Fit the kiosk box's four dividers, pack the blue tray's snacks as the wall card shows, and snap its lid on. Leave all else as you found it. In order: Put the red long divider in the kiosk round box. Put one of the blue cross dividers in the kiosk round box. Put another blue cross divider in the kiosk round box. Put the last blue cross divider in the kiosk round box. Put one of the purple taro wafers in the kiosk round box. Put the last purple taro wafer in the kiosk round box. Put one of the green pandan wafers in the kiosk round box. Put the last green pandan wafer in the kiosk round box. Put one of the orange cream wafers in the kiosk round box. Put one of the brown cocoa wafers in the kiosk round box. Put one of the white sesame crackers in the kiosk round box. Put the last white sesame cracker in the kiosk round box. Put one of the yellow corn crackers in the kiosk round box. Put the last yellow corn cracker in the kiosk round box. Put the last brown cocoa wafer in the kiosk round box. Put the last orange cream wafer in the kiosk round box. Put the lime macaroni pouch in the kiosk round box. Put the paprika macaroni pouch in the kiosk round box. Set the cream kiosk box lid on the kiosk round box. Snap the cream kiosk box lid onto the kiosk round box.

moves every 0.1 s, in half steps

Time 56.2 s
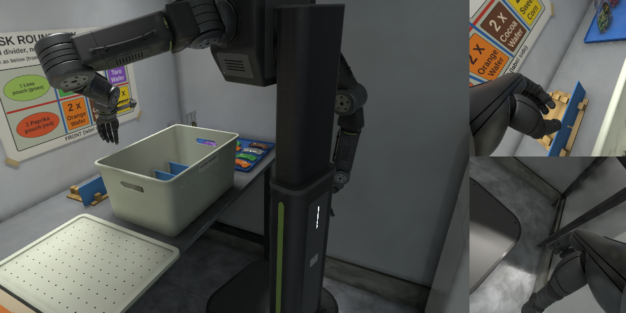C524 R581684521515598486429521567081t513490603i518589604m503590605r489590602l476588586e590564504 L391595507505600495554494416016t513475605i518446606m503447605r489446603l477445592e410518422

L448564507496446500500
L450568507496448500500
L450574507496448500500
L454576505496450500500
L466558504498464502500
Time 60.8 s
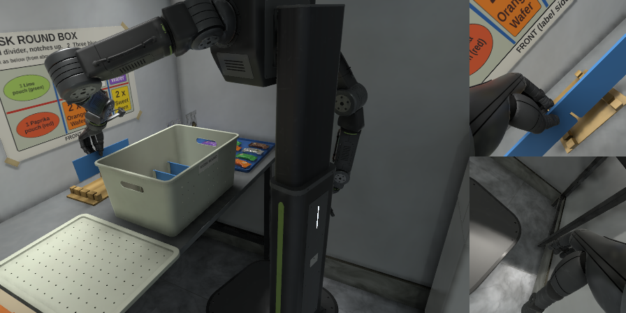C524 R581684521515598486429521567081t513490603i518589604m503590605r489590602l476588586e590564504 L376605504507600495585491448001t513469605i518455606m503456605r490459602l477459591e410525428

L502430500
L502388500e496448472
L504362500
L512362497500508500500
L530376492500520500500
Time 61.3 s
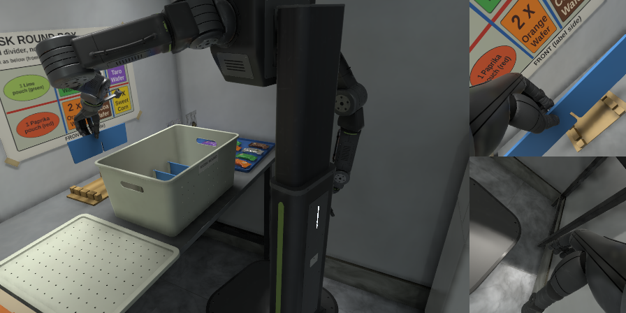C524 R581684521515598486429521567081t513490603i518589604m503590605r489590602l476588586e590564504 L376586504507600496585492448001t513469605i518455606m503456605r490459602l477459591e409517423

L545406485500534500500
L557440480502544500500
L561468478502550500500
L563486478502552500500
L565494478502552500500
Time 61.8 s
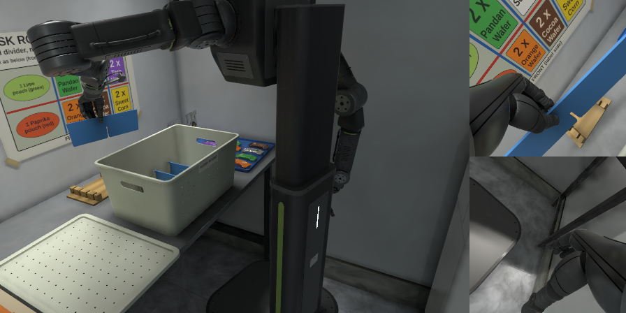C524 R581684521515598486429521567081t513490603i518589604m503590605r489590602l476588586e590564504 L386573500505600495568493427001t513469605i518455606m503456605r490459602l477459591e413510413

L565498478502552500500
L565500478502552500500
L565500478502552500500
L565500478502552500500
L565500478504552500500
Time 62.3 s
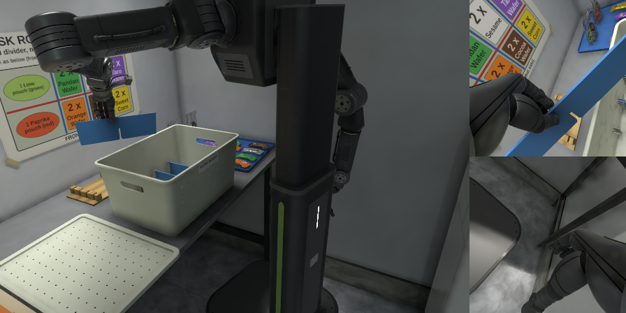C524 R581684521515598486429521567081t513490603i518589604m503590605r489590602l476588586e590564504 L398573496502600495538494408001t513469605i518455606m503456605r490459602l477459591e418507406

L563500478504552498500
L563500478504552498500
L563500478502552500500
L565500478502552500500
L565500478502552500500
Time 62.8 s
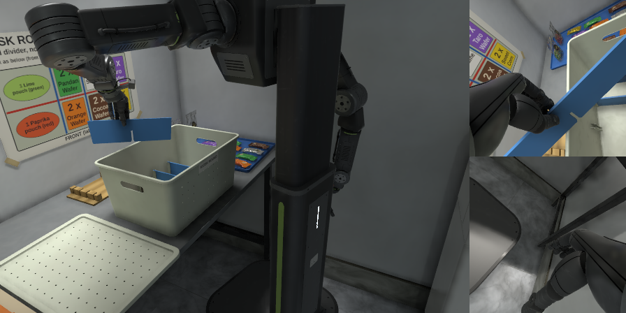C524 R581684521515598486429521567081t513490603i518589604m503590605r489590602l476588586e590564504 L410573491500600496504496400001t513469605i518455606m503456605r490459602l477459591e422504401

L563498478502552498500
L563498478504552498500
L563500478504552498500
L563500478504552498500
L565500478502552498500
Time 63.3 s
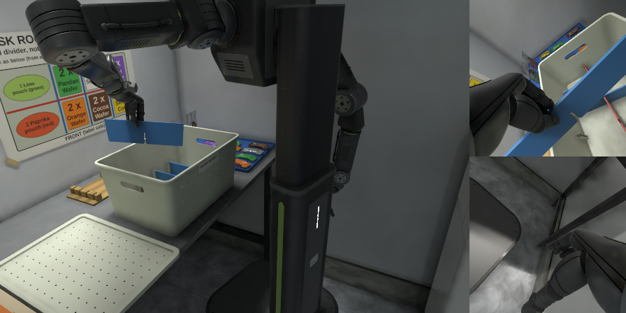C524 R581684521515598486429521567081t513490603i518589604m503590605r489590602l476588586e590564504 L422573486500600498469498405001t513469605i518455606m503456605r490459602l477459591e425502398

L563500478502552498500
L565500478502552498500t500493498i499505498r500501500
L553500483502542498500
L535498490502528500500
hold
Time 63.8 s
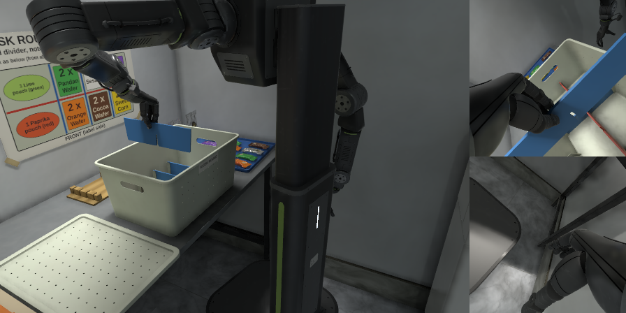C524 R581684521515598486429521567081t513490603i518589604m503590605r489590602l476588586e590564504 L433573482500600500442500419001t513469605i518455606m503456605r489459603l477459591e425502398

hold
hold
L502500502498500498500
hold
hold
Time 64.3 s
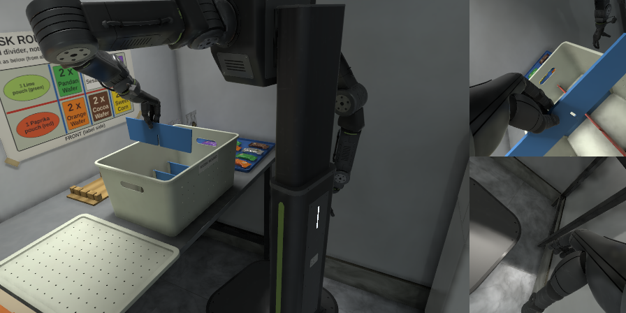C524 R581684521515598486429521567081t513490603i518589604m503590605r489590602l476588586e590564504 L434573482500600500440500420001t513469605i518455606m503456605r489459603l477459591e425502398

L498544502500500496500
L498588502502502494500
L498626502
L498638502
L500638502
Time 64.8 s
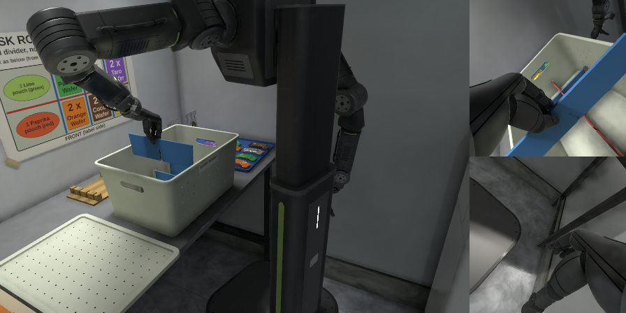C524 R581684521515598486429521567081t513490603i518589604m503590605r489590602l476588586e590564504 L433589482504600500439503421001t513469605i518455606m503456605r489459603l477459591e421508403

L502628500e471556548
L502604500
L502576500
L500552500
L502540500
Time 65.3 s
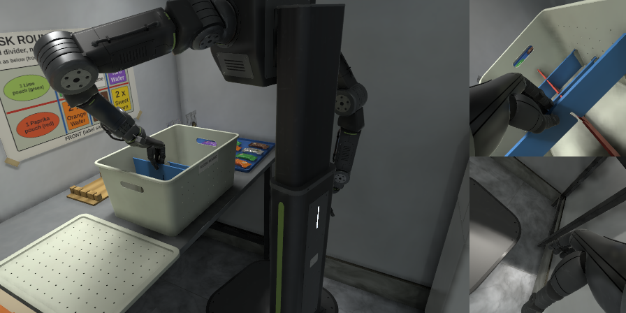C524 R581684521515598486429521567081t513490603i518589604m503590605r489590602l476588586e590564504 L433609483504600501439503421001t513469605i518455606m503456605r489459603l477459591e417517411

L500534500
L502530500
L500520500
hold
L500504502
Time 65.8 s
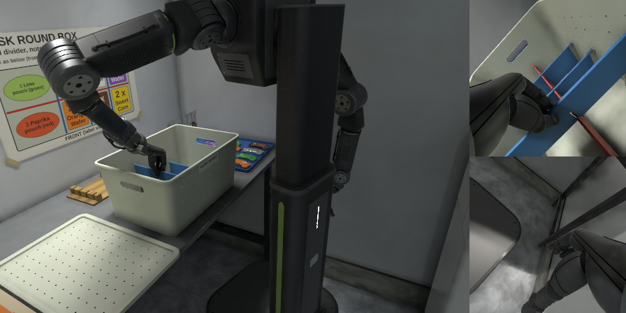C524 R581684521515598486429521567081t513490603i518589604m503590605r489590602l476588586e590564504 L433615482503600500439502421001t513469605i518455606m503456605r489459603l477459591e416520413

hold
hold
hold
L502518500
L502538500
